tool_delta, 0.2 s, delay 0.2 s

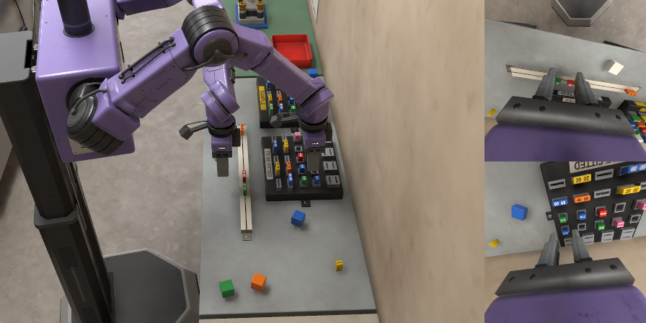R 170 1007 1031, 6 100 1, -6 0 100, 28. L -57 1025 1035, 0 100 0, -3 0 100, 39. Base. Camera 1987, -1 70 72, 100 1 0

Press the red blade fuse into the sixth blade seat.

R483389511500492497500 L445532536500500500500 B500500500
